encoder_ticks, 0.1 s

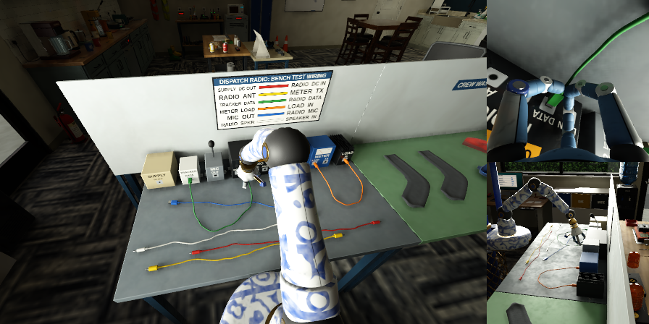R joints 2 44 6 93 -18 24 -79, 651 9 19, 34 -5 -94, -8 99 -8, 3, tips 0 -15 132, 1 1 132, -10 7 131. Torso joints 540. Base. Head -10 42. Camera 23 137 721, 73 -13 -67, -17 -99 0
2068,2548,2112,3109,1848,2323,1148,3,0,-15,132,1,1,132,-10,7,131,540,0,0,2048,1935,2527

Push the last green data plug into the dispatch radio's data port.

2067,2557,2113,3095,1848,2328,1148,0,0,-6,127,-8,-5,123,0,0,124,540,0,0,2048,1935,2527
